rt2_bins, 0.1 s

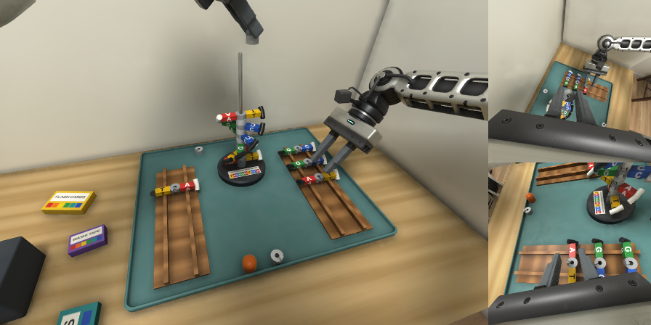R 468 -281 79, -17 62 -76, 97 26 0, 34. L 564 -125 347, 14 -63 -76, -98 -22 0, 22. Base. Head -12 42. Camera 122 -18 429, 73 -16 -66, -21 -98 0

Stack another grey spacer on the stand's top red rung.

0 128 127 127 129 128 129 177 129 129 129 128 128 128 255 128 128 128 128 128
